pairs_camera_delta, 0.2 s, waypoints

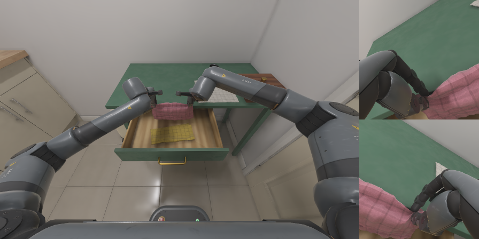R 57 -86 666, -13 57 81, 12 -80 58, 0, tips 16 40 122, 24 55 123, 6 45 63, -14 43 56. L -142 -93 672, 12 56 82, 12 81 -58, 0, tips 15 -31 124, 23 -46 123, 6 -45 63, -14 -43 56. Base. Head 0 49. Camera 1285, 0 -66 -75

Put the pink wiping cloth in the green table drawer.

R: position x=+0 y=+10 z=+15 rotation rx=+0.1 ry=+0.0 rz=+0.1 thumb thumb_x=+1 thumb_y=+3 thumb_z=+0 index index_x=+0 index_y=-4 index_z=-1 middle middle_x=+0 middle_y=+0 middle_z=+0 ring ring_x=+0 ring_y=+0 ring_z=+0 | L: position x=+0 y=+10 z=+16 rotation rx=+0.5 ry=-0.1 rz=+0.0 thumb thumb_x=+2 thumb_y=-10 thumb_z=-2 index index_x=-1 index_y=+8 index_z=-4 middle middle_x=+0 middle_y=+0 middle_z=+0 ring ring_x=+0 ring_y=+1 ring_z=+1 | base forward=+0 left=+0 turn_left=+0.0 | head pan=-0.1 tilt=+0.0
